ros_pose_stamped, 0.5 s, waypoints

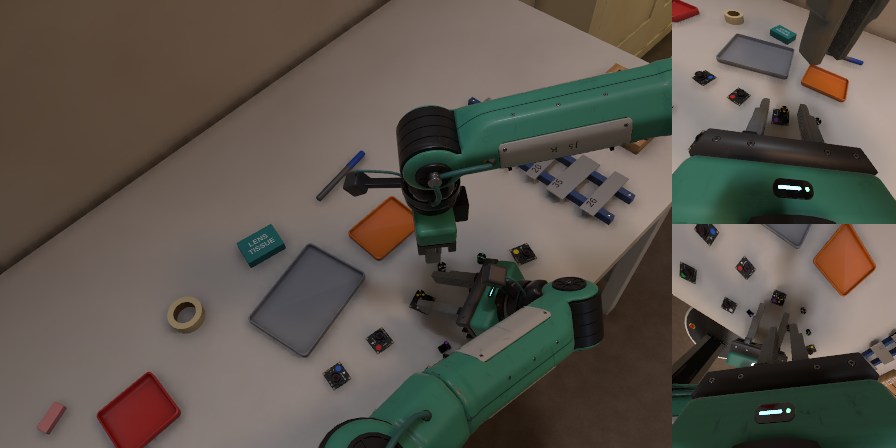R 679 -97 149, -1 0 -100, 81 -58 -1, 17. L 660 -84 59, 82 34 -45, 38 -92 0, 42. Camera 360 204 870, 51 -26 -82, -62 -77 -13
right_pose: {position: {x: 0.6792, y: -0.0974, z: 0.1493}, orientation: {x: -0.889, y: -0.457, z: 0.004, w: 0.003}}
right_gripper: {position: 0.0173}
left_pose: {position: {x: 0.6600, y: -0.0842, z: 0.0587}, orientation: {x: -0.837, y: -0.165, z: -0.512, w: 0.101}}
left_gripper: {position: 0.0420}

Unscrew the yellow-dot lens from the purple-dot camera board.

right_pose: {position: {x: 0.7038, y: -0.0650, z: 0.1081}, orientation: {x: -0.956, y: -0.293, z: 0.004, w: 0.004}}
left_pose: {position: {x: 0.6599, y: -0.0842, z: 0.0588}, orientation: {x: -0.837, y: -0.164, z: -0.511, w: 0.102}}
